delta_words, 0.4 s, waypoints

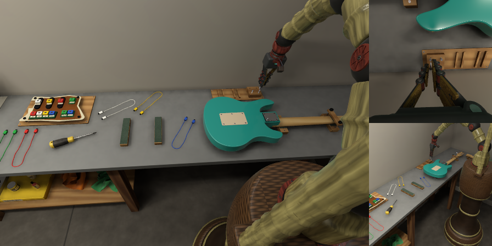R 450 721 866, -1 100 10, -100 0 -9, 8. Base. Camera 832, 2 78 62, 100 -3 0

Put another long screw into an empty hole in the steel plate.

R right 3 up 38 near 37 close 8 B500500500
